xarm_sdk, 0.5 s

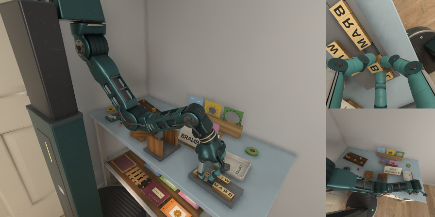R 137 -531 53, -4 0 -100, -37 93 2, 13, tips 0 -18 153, 7 4 152, -15 9 152. Camera -330 -689 538, 72 55 -42, 62 -79 2
arm.set_servo_cartesian([137.1, -531.3, 53.3, 179.0, -1.8, -158.3])
arm.set_gripper_position(74)
arm.move_thumb(0.0, -18.2, 152.5)
arm.move_index(7.0, 4.0, 152.1)
arm.move_middle(-15.5, 8.9, 152.2)

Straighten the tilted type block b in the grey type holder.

arm.set_servo_cartesian([137.8, -532.1, 45.4, 182.5, 4.4, -159.5])
arm.set_gripper_position(0)
arm.move_thumb(0.0, -15.1, 151.5)
arm.move_index(5.0, 3.0, 151.1)
arm.move_middle(-12.5, 5.9, 150.2)
